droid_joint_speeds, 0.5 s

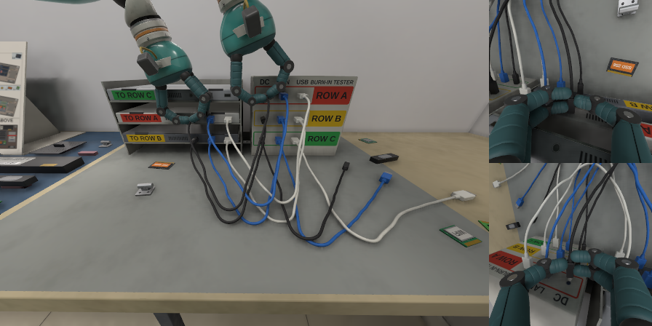R joints 121 30 -89 77 93 -98 -28, 536 -44 142, 9 -35 -93, -11 93 -36, 4, tips 0 -12 130, 12 8 129, -12 10 131. L joints 91 55 -61 89 93 -79 -40, 556 114 94, 4 -30 -95, 4 95 -30, 3, tips 0 13 130, 12 -7 130, -12 -9 132. Torso joints 427. Base. Head 0 29. Camera 192 0 189, 88 0 -48, 0 -100 0

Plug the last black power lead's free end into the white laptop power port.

[0.00, 0.00, 0.00, -0.01, 0.00, 0.00, 0.00, 1.00, 0.000, 0.000, 0.000, 0.000, 0.000, 0.000, 0.000, 0.000, 0.000, 0.01, -0.02, 0.00, -0.04, 0.00, 0.00, -0.02, 1.00, 0.000, 0.000, 0.000, 0.000, 0.000, 0.000, 0.000, 0.000, 0.000, 0.000, 0.000, 0.000, 0.000, 0.00, 0.00]
